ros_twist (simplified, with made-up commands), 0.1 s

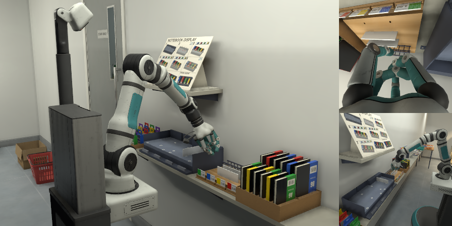R 607 112 133, 38 -29 -88, 84 51 20, 20, tips 0 -20 144, -14 4 118, 10 13 147, -10 14 147, 20 7 91. Base. Camera -464 -1158 637, 53 82 -19, 84 -55 -2

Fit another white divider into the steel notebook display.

twist: {linear: {x: 0.027, y: -0.246, z: -0.078}, angular: {x: -0.08, y: 0.03, z: -1.34}}
gripper: {position: 0.020}
thumb: {thumb_x: 0.000, thumb_y: 0.000, thumb_z: 0.000}
index: {index_x: 0.000, index_y: 0.000, index_z: 0.000}
middle: {middle_x: 0.000, middle_y: 0.000, middle_z: 0.000}
ring: {ring_x: 0.000, ring_y: 0.000, ring_z: 0.000}
little: {little_x: 0.000, little_y: 0.000, little_z: 0.000}
cmd_vel: {linear: {x: 0.000, y: 0.000}, angular: {z: 0.00}}
